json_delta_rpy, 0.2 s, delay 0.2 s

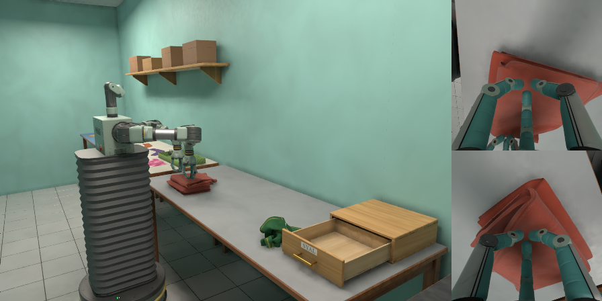R 458 -139 95, 0 0 -100, -34 94 0, 10, tips 0 -14 145, 11 6 145, -11 6 145. L 459 54 99, 0 -1 -100, 67 74 0, 14, tips 0 16 146, 13 -7 146, -12 -7 145. Base. Camera -442 -2069 691, 51 84 -20, 85 -52 -3

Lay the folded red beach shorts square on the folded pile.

{"right": {"position": {"x": 0.4, "y": 0.3, "z": -3.0}, "grip": 0.12}, "left": {"position": {"x": 0.5, "y": 0.2, "z": -3.9}, "grip": 0.12}}
